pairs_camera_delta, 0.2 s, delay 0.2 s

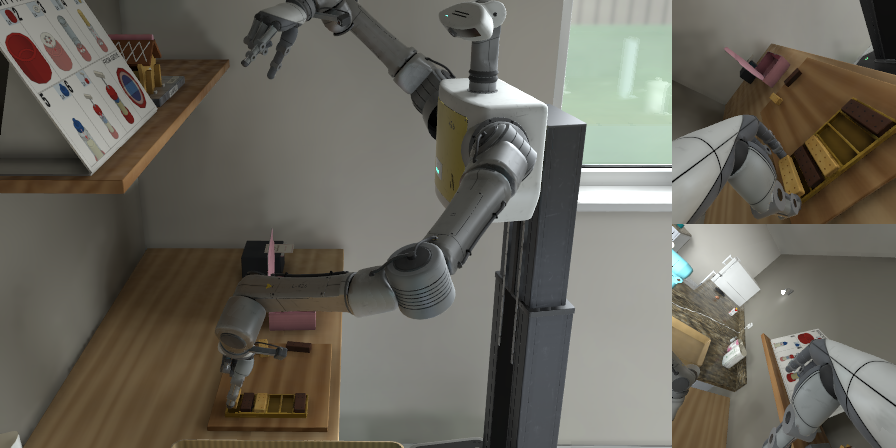R -149 -313 1515, -43 89 13, -40 -6 -91, 68, tips 9 -6 134, 17 108 136, 7 47 80, -10 44 72. L -205 342 1547, -23 93 30, 0 31 -95, 36, tips 13 -14 134, 17 -82 136, 7 -49 67, -11 -47 60. Base. Camera 1784, -1 -93 -37

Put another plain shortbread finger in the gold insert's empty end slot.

R: position x=+0 y=+0 z=+0 grip=+1 thumb thumb_x=+0 thumb_y=+0 thumb_z=+0 index index_x=+0 index_y=+0 index_z=+0 middle middle_x=+0 middle_y=+0 middle_z=+0 ring ring_x=-1 ring_y=-1 ring_z=+0 | L: position x=+0 y=+4 z=+7 rotation rx=-0.2 ry=+0.2 rz=+0.0 grip=-15 thumb thumb_x=+0 thumb_y=-12 thumb_z=-1 index index_x=+1 index_y=+11 index_z=-1 middle middle_x=+0 middle_y=+0 middle_z=+1 ring ring_x=+0 ring_y=+0 ring_z=+0
